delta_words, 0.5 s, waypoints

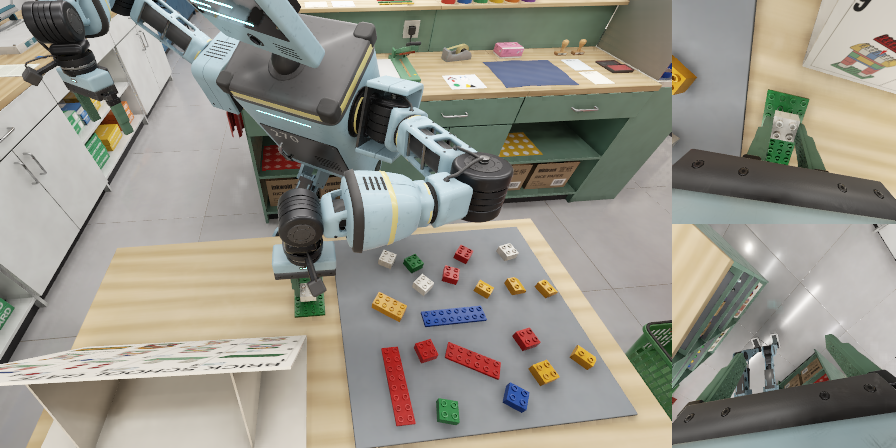R -534 404 702, 0 100 0, -87 0 49, 110. L -56 578 354, 0 100 -1, -100 0 -9, 30. Base. Camera 625, 0 73 68, 100 0 0

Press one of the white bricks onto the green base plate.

R right 0 L right 1 down 11 near 3 ccw 1 close 29 B500500500
